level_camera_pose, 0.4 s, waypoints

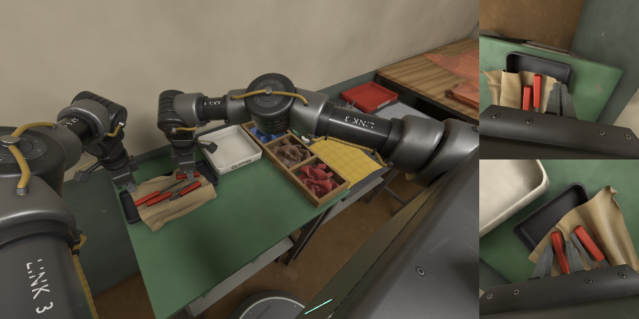R -144 591 465, 1 100 0, 22 0 -97, 25. L -313 569 387, 0 100 0, -54 0 84, 2. Base. Camera 615, 3 74 67, 100 -5 0
R464648366501600500522500403025 L422642347500600500446500584002 B500500500

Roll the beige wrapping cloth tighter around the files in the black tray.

R464648366501600500522500403007 L422642347500600500446500584003
